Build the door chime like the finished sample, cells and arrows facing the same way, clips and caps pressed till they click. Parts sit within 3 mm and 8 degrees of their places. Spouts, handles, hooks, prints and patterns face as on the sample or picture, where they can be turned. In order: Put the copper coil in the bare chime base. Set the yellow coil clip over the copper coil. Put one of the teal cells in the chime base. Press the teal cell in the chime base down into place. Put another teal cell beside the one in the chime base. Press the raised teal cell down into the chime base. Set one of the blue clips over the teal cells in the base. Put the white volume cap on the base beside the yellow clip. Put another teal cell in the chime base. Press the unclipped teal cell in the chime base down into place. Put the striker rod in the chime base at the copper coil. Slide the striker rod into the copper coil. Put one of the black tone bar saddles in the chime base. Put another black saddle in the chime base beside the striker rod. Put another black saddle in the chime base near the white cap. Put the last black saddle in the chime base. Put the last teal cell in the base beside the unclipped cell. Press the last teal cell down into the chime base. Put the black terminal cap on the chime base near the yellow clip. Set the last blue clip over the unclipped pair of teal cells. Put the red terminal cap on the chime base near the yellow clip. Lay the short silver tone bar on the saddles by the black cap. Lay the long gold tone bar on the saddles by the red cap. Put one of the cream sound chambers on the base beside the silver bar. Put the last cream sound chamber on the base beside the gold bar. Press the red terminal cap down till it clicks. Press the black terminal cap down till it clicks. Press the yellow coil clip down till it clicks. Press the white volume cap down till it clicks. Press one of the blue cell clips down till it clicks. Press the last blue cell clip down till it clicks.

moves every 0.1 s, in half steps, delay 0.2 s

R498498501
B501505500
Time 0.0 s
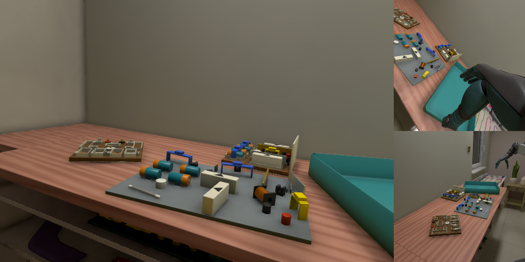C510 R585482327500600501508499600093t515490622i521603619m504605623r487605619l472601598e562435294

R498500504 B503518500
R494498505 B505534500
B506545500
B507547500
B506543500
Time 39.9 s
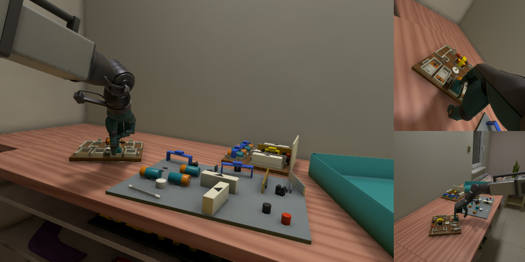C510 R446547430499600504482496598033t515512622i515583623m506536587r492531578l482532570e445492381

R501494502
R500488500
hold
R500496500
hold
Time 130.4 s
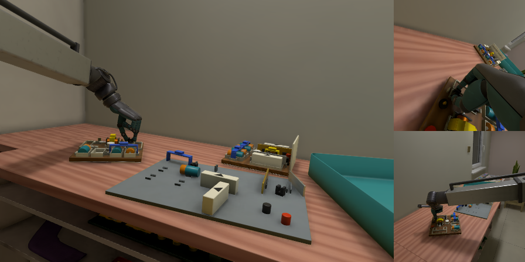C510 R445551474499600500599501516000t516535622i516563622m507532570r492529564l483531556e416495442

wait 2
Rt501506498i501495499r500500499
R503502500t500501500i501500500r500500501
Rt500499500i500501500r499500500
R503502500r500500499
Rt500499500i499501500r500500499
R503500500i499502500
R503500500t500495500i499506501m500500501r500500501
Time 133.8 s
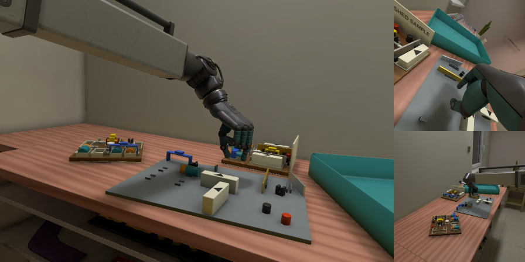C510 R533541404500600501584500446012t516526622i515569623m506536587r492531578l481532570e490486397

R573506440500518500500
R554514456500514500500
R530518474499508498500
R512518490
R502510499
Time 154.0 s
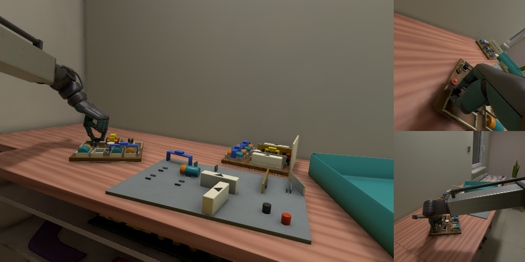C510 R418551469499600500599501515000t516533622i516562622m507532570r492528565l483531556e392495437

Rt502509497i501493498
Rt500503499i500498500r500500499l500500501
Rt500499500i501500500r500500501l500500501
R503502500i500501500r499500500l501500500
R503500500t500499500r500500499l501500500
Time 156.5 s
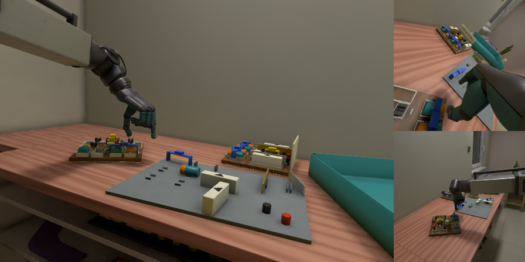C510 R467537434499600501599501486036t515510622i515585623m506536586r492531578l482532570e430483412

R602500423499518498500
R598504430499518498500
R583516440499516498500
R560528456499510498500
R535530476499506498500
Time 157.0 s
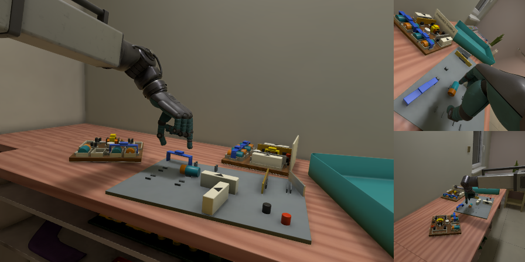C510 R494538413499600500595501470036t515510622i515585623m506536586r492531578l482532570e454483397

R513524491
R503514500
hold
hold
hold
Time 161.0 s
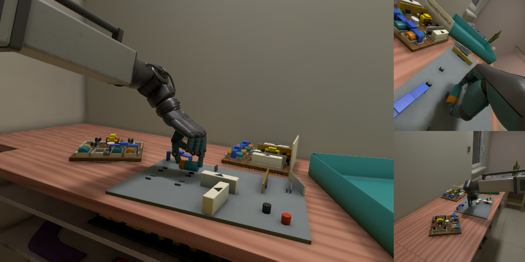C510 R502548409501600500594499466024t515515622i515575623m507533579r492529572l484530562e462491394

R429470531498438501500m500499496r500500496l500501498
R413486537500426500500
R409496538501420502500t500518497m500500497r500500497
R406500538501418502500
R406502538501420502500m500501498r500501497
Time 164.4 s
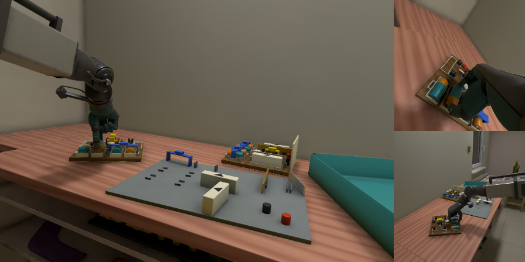C510 R431547438500600501483499598024t514514622i514574623m507532570r492529564l483531557e432490389

R500512503
R500510503i503485498
hold
hold
hold
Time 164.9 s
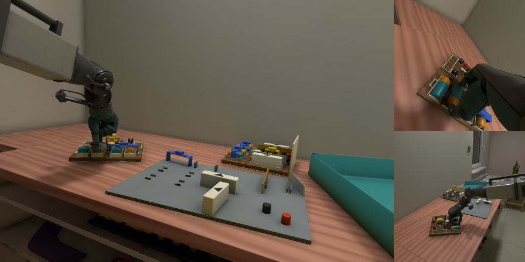C510 R431549438500600500483499599024t514514622i515574623m507532570r492529564l483531557e432492389

R501506502t500510498i501492499r500500499
R501504502t499500500i499500500r500500499
R500502500t500499500i500501500r499500500
R502502499t500499500r499500500
Rt500499500r500500499
R502500499t500498500i501500500r500500499
Rt500495500i500504500m500500501r500500501l500500501
Rt501497500i500507500m500501508r500501507l499501504
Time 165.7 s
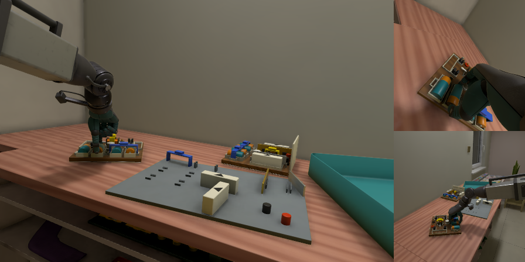C510 R431549438500600500483499599027t514512622i515577623m507533570r492529564l483531557e432492388

R501496502t501500500m500501511r499501506l500500506
R501488502t501503500i500503500m499502511r499502509l500500509
R500480500m499503508r499501507l500501507
R500478500i500499500m500503506r500501503
R502484499m500501503r500501503l500501502
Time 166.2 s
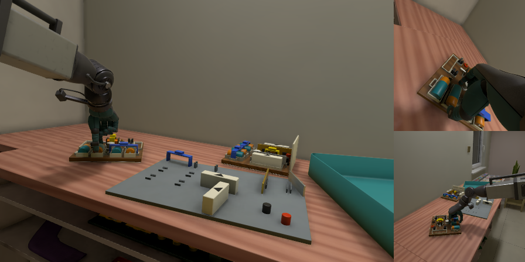C510 R431547438500600501483499598033t515511622i515584623m506534582r492530573l482531565e432491388

R502490493m500501502l500500502
R504494480l500500504
R507498468l500500503
R508500464
R508504467
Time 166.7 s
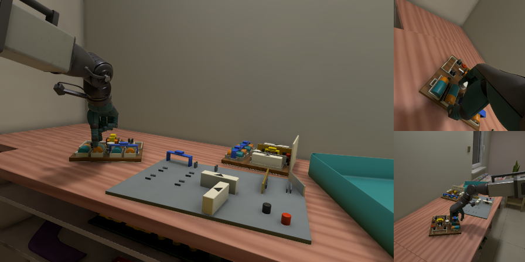C510 R432544435500600501483499598033t515512622i515583623m506536586r491532578l482532569e432488386

R506510479
R502516490
R502520499
R500520500
R501522502
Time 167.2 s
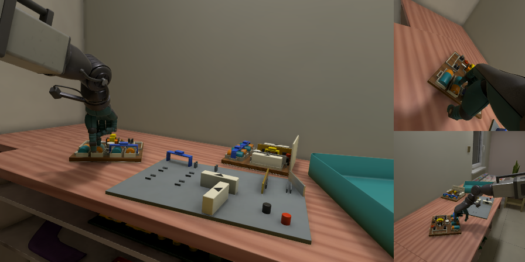C510 R433546428500600501483499598033t515512622i515583623m506536586r491532578l482532570e433489379

R501526502
R501530504i500499500
R501530504
R503526503
R501522502
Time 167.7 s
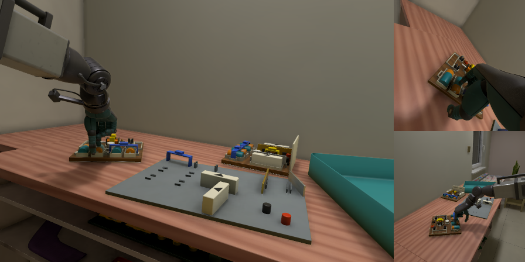C510 R433547428499600504483496598033t515512622i515583623m506537586r491532578l482532570e433491378

R501510502
R501500502
R501492502
R501488502
R501490502
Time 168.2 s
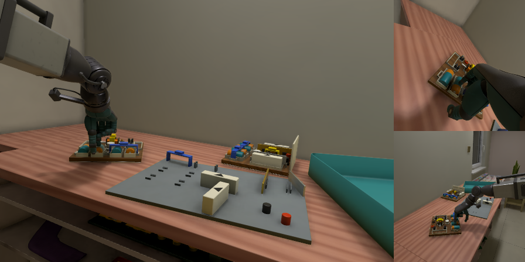C510 R433546428499600502483498598033t515512622i515583623m506537586r491532578l482532570e433490378

R501496502497500500500
hold
hold
R502494499t500501500i500497500
R509490495t500505500i500493500
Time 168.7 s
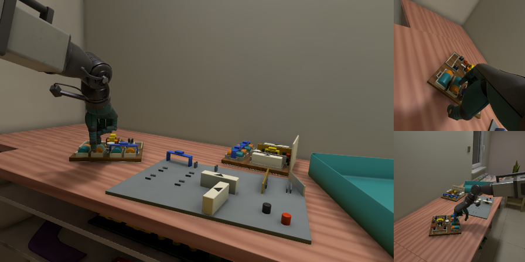C510 R433545428500600500483500598033t515512622i515583623m506537586r491532578l482532570e433488379

R533490483500504500500t500508500i500490500
R556494468500508500500t500511500i500489500
R580498452500512500500i500496500
R598500442500514500500i500496500
R607502437500514500500t500504500
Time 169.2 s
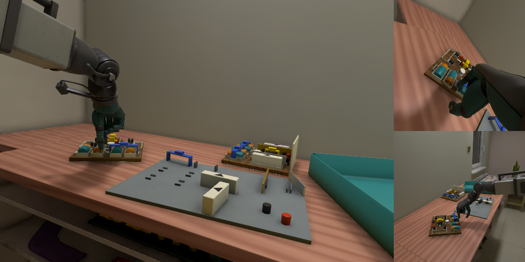C510 R442543423500600500487500599018t515521622i515571623m506537586r491532578l482532570e438486375

R611502436499514498500
R609500436497514500500t500509497i501490498m500499499r500499498l501500500
R607500437497516500500t500501500i500499500m500500501r500499500l500500501
R610502438499516498500m500500501
R609502436499514498500
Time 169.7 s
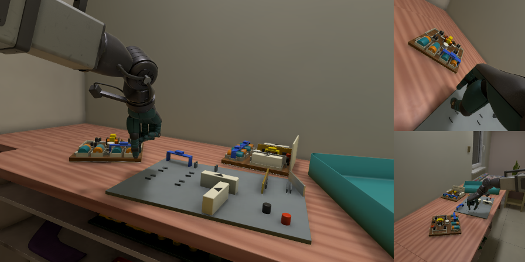C510 R471542406499600500500500600005t515529621i516564622m506536586r491531578l482532570e458486361

R607500437499514498500t500499500r500500499
R608500439499516498500
R610500438499516498500
R609500436499516498500
R609500436499514498500
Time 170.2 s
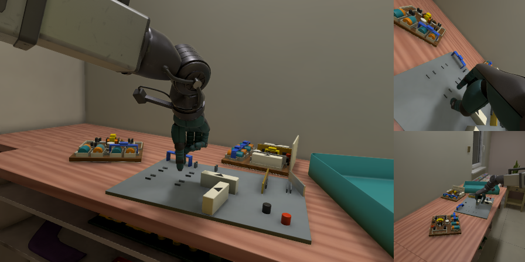C510 R500543388499600501514500599010t515527622i515568623m506536587r491531578l482532571e479487346

R608500439499514498500
R605500439499516498500
R602502441499516498500
R586508450499512498500
R565512463499508498500
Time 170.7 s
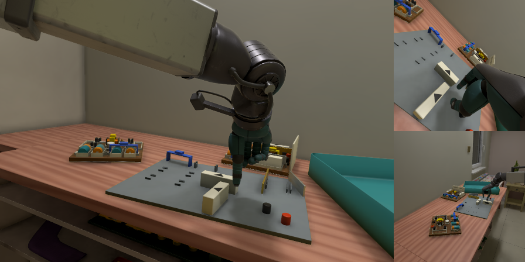C510 R530543371499600501528500596010t515527622i515568623m506536587r491531578l482532571e502487333

R537516479499506498500
R515518493
R501512502
hold
hold
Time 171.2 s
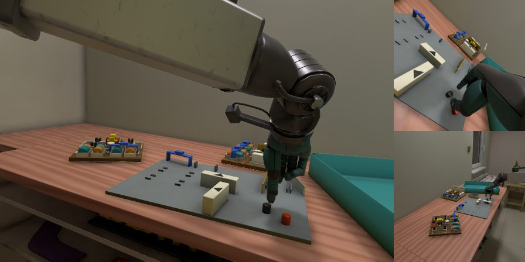C510 R542546363499600500534500594010t515527622i515568623m506536587r491531578l482532571e514490326

R500500503
hold
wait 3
R497508505
R495514510
R495520510499502498500
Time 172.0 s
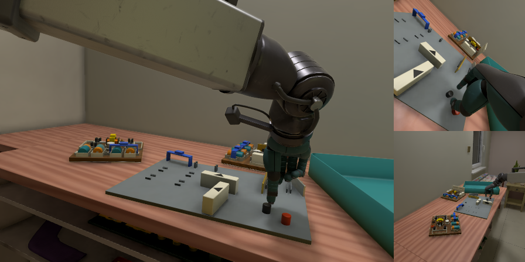C510 R542547364500600500534500594010t515527622i515568623m506536587r491531578l482532571e514491326

R495524507
R497522505
R498516504
R498512501
R500510500
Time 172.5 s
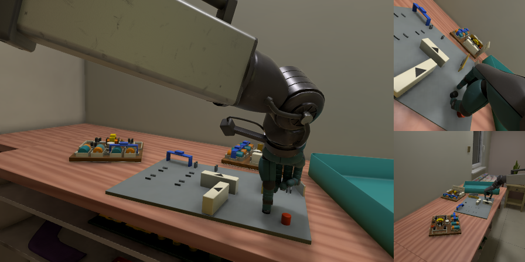C510 R541551365500600500534500594010t515527622i515568623m506536587r491531578l482532571e513495328

hold
R500502503
hold
hold
Rt500502500i500497500
Rt500505500i501494499
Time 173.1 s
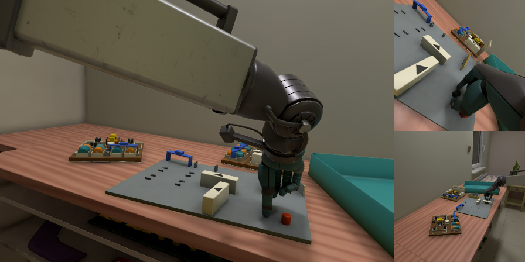C510 R541554365500600500534500594010t515527622i515568623m506536587r491531578l482532571e513497328

hold
Rt500505500i500498500
Rt500505500i500502500
Rt500505500i500501500
Rt500506500i500498500
Rt500506500i500499500
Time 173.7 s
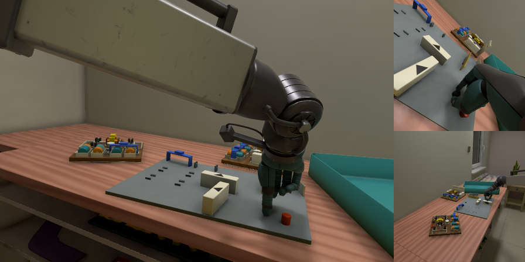C510 R541554365500600500534500594003t515532622i516563622m506536587r491531578l482532571e513497328

Rt500506499
Rt500506498m500500499l501500500
Rt501509496i501495499m500499497r500499497l501500498
Rt501513495i501490498m500498496r500499496l502499496
R498500501t501511496i501489498m500498496r500499496
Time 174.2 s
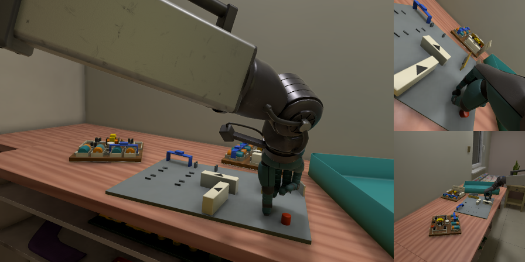C510 R541554365500600500534500594000t515535623i516564622m506536587r491531578l482532570e513497328

R498494501i502488497m500498496r500499496l502499496
R498484501t501511496i502488497m500498496r500499496l502499496
R498466504m500499496r500499496l501499496
R492450509t501512496m500499496r500499496l501499496
R477448525500504500500m501499496r500499496
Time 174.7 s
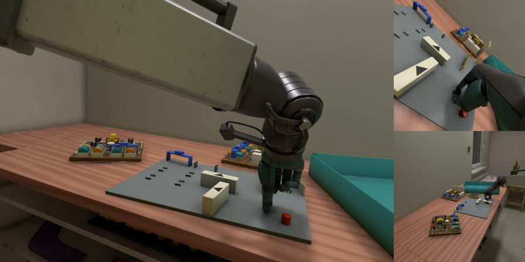C510 R541553365500600500534500594000t515537622i516563622m506534581r492530573l483530564e513496328

R460456545500506500500t502512496m501499496r500499496l501500498
R439474568500508500500m500499496r500499496
R425488585500510500500m500499496r500500496l500501499
R418496591500512500500
R416500593500512500500m500500497r500500497l500501499
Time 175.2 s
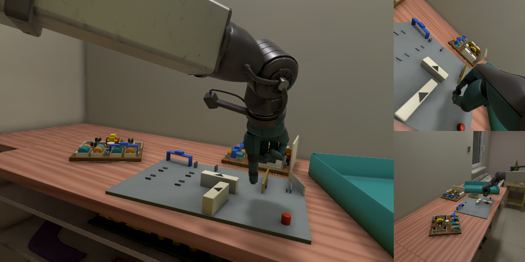C510 R535542372500600500537500593000t515537622i516563622m507532576r492528569l484529560e504486335

R416500593500512500500
R416500593500512500500
R418500591501512502500m500501498r500501498l500501500
R418500591503512500500
R418500591502512499500
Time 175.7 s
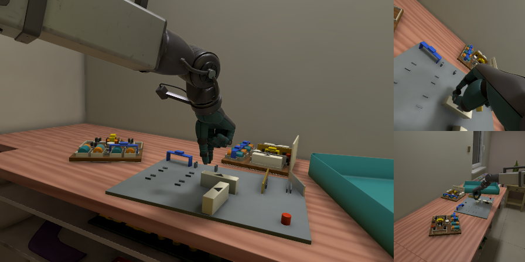C510 R510541399500600499548501587000t515537622i516563622m507532571r492528566l483531557e482485357

R416502593500512500500
R416500593500512500500
R418500591501512502500
R418500591501512502500
R418500591500512500500
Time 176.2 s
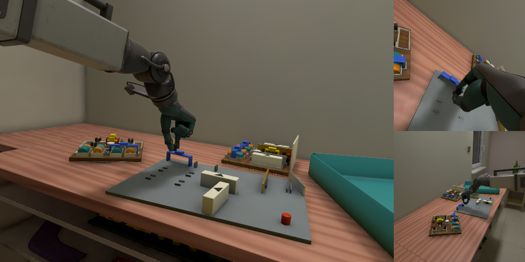C510 R487541423500600499558500581000t515537622i516563622m507533570r492529565l483531557e461485378

R418500591500512500500
R418500591503512500500
R418500591503512500500
R419500590500512500500
R419500590500512500500
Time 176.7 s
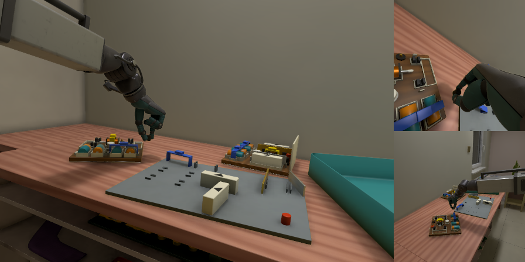C510 R465541448500600500567500574000t515537622i516563622m507533570r492529565l483531557e440486402

R421500589501512502500
R427500581501510502500
R441500566500508500500t503511496r499500498
R461500544500506500500
R481500521
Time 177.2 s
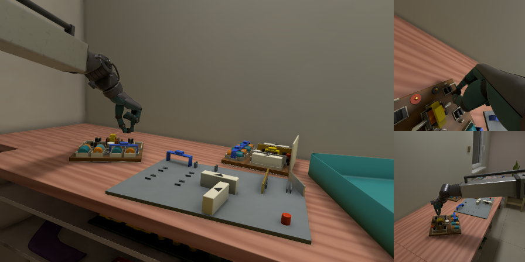C510 R445541469500600500574500567000t515537622i516563622m507533570r492529565l483531557e421486426

hold
hold
R503500500
hold
hold
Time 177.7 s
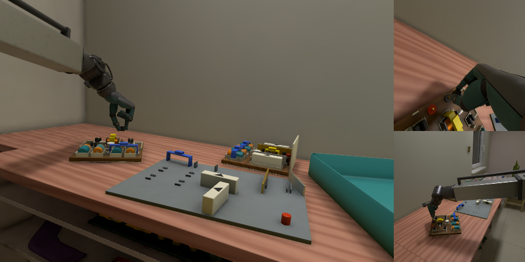C510 R437541477500600500576500564000t516537622i516563622m507533570r492529564l483531557e415486432

hold
hold
R502500499
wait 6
R499500498
R496500495
R496510495
R499520498
R501528502
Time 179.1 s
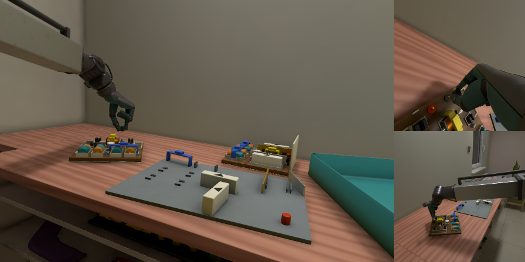C510 R437541477500600500576500565000t516537622i516563622m507533570r492529564l483531557e415486432

R503532500t500511496i501488497
R502528499
R500518500
R501512502
R501510502
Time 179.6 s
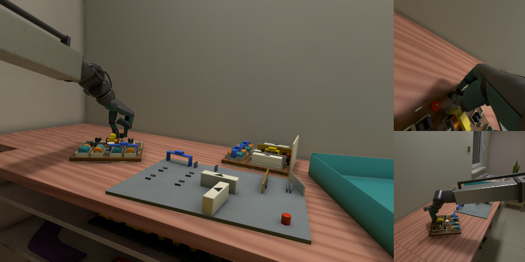C510 R437548476500600500576500565000t515537622i516563622m507533570r492529564l483531557e415492432

hold
hold
hold
Rt501505499i501494499r500500499
R503500500t500499500i500499500r500500501l501500500
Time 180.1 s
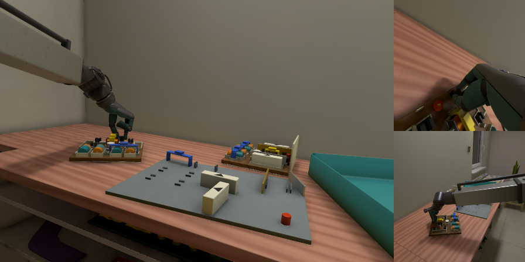C510 R437550477500600500576500565000t515537622i516563622m507533570r492529564l483531557e415494432

R504500502i500501500r499500500l499500500
Rr500500499l499500500
R503500503t500500499i500501500r500500499l501500500
R504500502t500499500i500502500m500500501r500500501l501500501
Rt500497499i500504500r500500501
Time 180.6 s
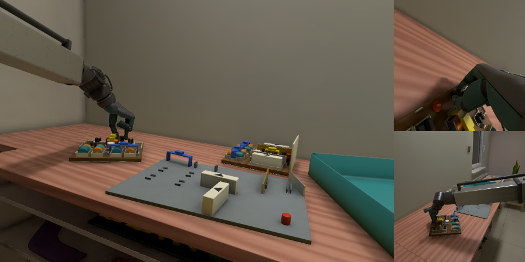C510 R437550477500600500576500565000t515535623i516564622m507533570r491529564l482531557e415494432

R501498502i500502500
R501492502t501498499
R500484500i500499500
R505470496t500499500m500500503r500500502l500500502
R513460491500498500500t500496500m500500506r500501505l500499506
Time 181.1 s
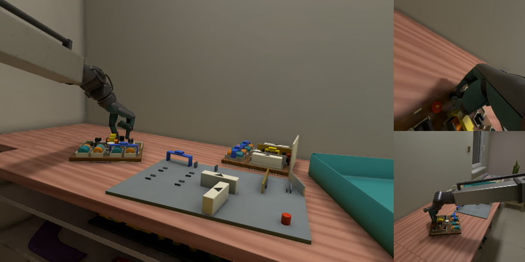C510 R437550477500600500576500565003t515531622i516567622m507533571r492529565l482531557e416494432

R533464474500494500500i500501500m500500508r500501505l500500505
R553478457500490500500i499501500m499502510l500501508
R574490442500488500500i499501500r500501503l500501505
R588498430500486500500m499503506r500501503l500501504
R591500425500486500500i500501500m500501503r500501503
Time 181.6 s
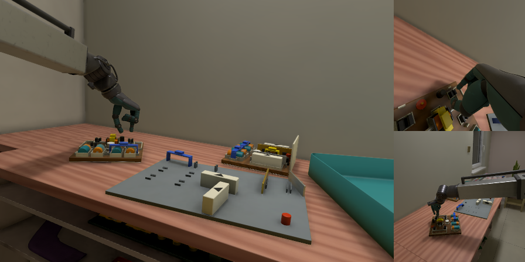C510 R444542472500600500574500568008t515527621i516567623m507533580r492530571l482531563e422487426

R591500425500486500500m500501503r499501503l500501502
R594500425500484500500m500501502r499501503l500501502
R594502425498484501500
R594502425498486501500r500500502
R591500428500486500500l501500501
